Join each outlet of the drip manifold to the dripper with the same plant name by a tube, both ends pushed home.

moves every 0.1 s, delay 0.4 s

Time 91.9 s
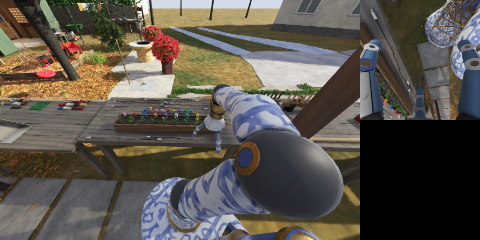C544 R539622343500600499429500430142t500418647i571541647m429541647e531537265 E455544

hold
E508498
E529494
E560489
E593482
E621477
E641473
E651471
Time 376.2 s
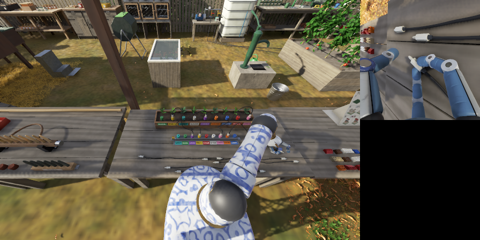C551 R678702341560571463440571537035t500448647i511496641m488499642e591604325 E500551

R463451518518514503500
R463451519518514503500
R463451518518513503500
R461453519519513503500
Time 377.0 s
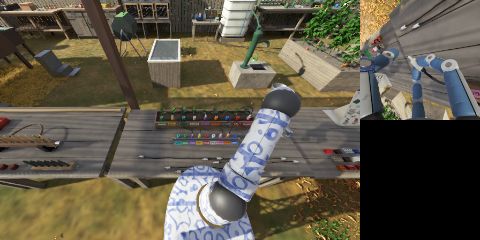C551 R656663352549584478452547574035t500448647i511496641m488499642e577563315 E500551

R448500526527513507500
R447500525527512508500
R447500525528512509500
R447501525528512510500
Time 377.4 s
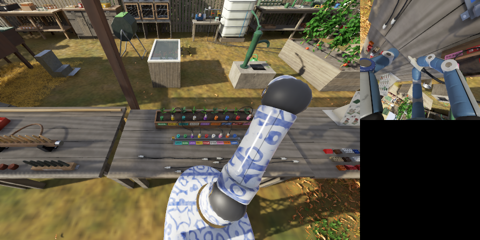C551 R634650363542591501470513594035t500448647i511496641m488499642e566550307 E500551

R446505526527511510500
R444509526526510510500
R443512527526511511500
R445513527526511511500
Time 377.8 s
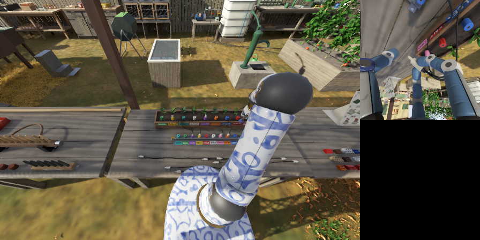C551 R611650375536588530489472595035t500448647i511496641m488499642e556543302 E500551

R452520527523510509500
R461527525519509507500
R479530519511505504500
R495527511
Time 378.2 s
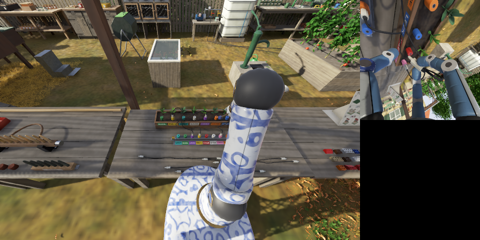C551 R587653387531576557511437577035t500448647i511496641m488499642e542543305 E500551

R502516505
hold
hold
hold
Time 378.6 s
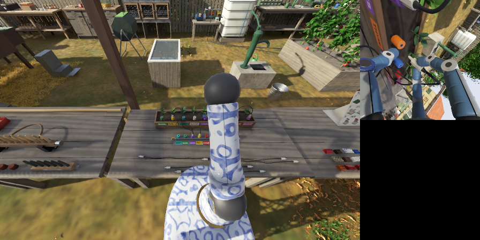C551 R572663398532562572527421556035t500448647i511496641m488499642e529553317 E500551

R500503499501500500500
R499505499
R499505499
R499505499
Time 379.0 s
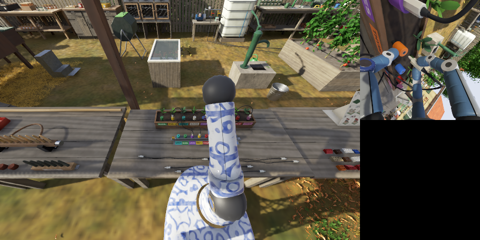C551 R572667399532562572527421555035t500448647i511496641m488499642e530557321 E500551

R500505499
R501505500
R502504501
R503504502501500500500
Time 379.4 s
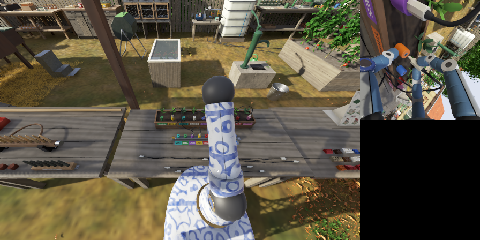C551 R571668399532561573527421555035t500448647i511496641m488499642e529558322 E500551

R502504501
R500505499
R499506498
R499506498
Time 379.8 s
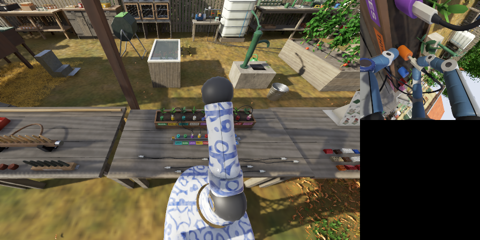C551 R572670399532561573527421555035t500448647i511496641m488499642e530559324 E500551

R499507499
R499507500
R500505500
R500502500
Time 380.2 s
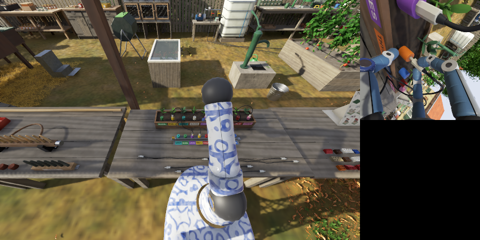C551 R572672399532560573527420554035t500448647i511498641m488500643e530561325 E500551

hold
hold
R500502501498501501500t500505500i505510506m497507504
R500501501495502502500t500511500
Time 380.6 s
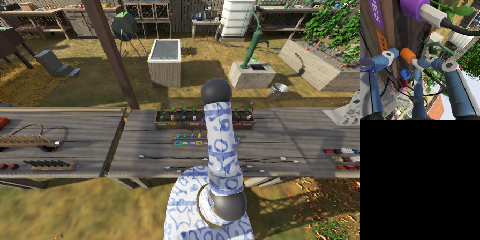C551 R572673399532560574527420553035t500448647i511499641m488502643e530562326 E500551

R500500501489503506500t500512500i504509505
R501497501483505511500t500512500
R501494500476508516500t500512500
R501491501471510518500t500512500m499501500
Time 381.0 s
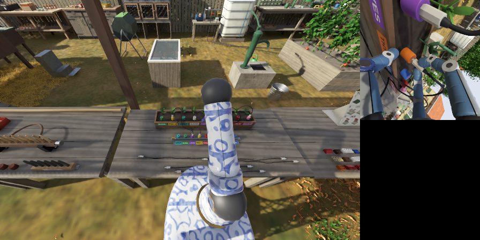C551 R572673399532561573528421554035t500448647i511500642m487502643e530561325 E500551

R502488503468511520500i509506500m491506500
R502487504468510520500
R503490505472508517500
R503494505479506513500
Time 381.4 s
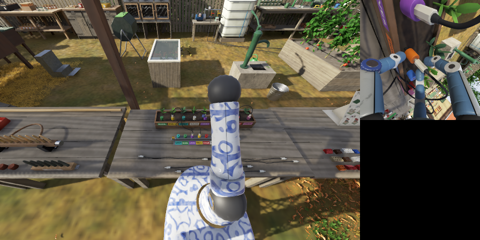C551 R572673398526580554543441568032t500463647i515508647m485508647e535556321 E500551

R501497502489504508500
hold
hold
hold
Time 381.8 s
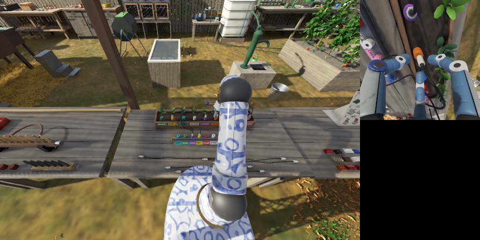C551 R572668398507599510564488576038t500471647i523513647m477513647e545563327 E500551

R500501502t500504500i497498500m503498500
R500501503t500506500i495497500m505497500
R499501502t500506500
Rt500506500i495497500m505497500
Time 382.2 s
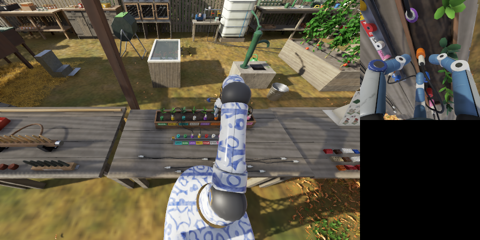C551 R572667399500600500567500574040t500471647i524514647m476514647e548568330 E500551

R500500500t500506500i495497500m505497500
Rt500506500i495497500m505497500
R500501500t500506500i495497500m505497500
Rt500506500i495497500m505497500
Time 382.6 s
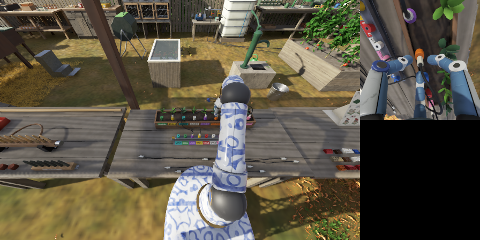C551 R572668399500600500567500574031t500477647i520512647m480512647e548568330 E500551

Rt500506500i495497500m505497500
Rt500506500i495497500m505497500
Rt500506499i495497499m501499499
Rt500505498i494496497m506496497
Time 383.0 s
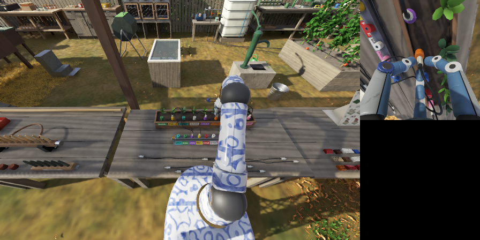C551 R572668399500600500567500574020t500483647i516509647m484509647e548568330 E500551

Rt500513492i484490489m517490489
R500501499t500514492i482489488m520488488
R500502499t500509495i489494493m513492492
R500504499t500504498i494497497m507496497
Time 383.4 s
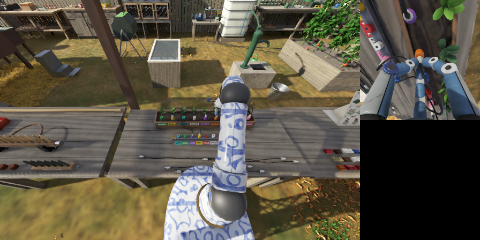C551 R572668399500600500567500574010t500489648i511507648m488507648e548568330 E500551

R499506499t500505498i493497497m508496496
R499507498t500506497i492496496m509495495
R499509499t500507496i491496495m510495494
R499511499t500508496i490495495m511494494
